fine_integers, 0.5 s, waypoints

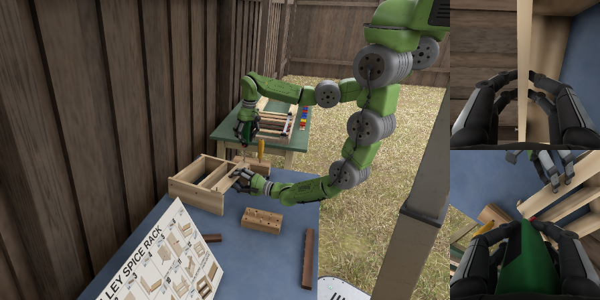R 600 78 244, 4 2 -100, 35 94 3, 17, tips 20 -16 144, 18 18 145, -18 18 145, -18 -18 145. L 559 204 104, 98 22 -1, 0 0 -100, 8, tips 18 9 145, 18 -15 146, -18 -15 146, -18 9 145. Base. Camera -154 1097 790, 59 -68 -43, -75 -66 3
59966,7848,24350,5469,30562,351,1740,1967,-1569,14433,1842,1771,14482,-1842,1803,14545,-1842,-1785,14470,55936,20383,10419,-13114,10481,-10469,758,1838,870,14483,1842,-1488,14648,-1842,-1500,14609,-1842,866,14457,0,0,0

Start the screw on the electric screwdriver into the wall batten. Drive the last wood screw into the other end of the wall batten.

59673,7541,21883,5717,30589,260,227,1856,1236,12922,1842,-2323,11996,-1842,-2405,11951,-1842,2312,11995,55818,20453,9824,-13229,10588,-10428,0,1838,-2222,12336,1842,3205,11304,-1842,3127,11397,-1742,-3036,11456,-1,-26,0
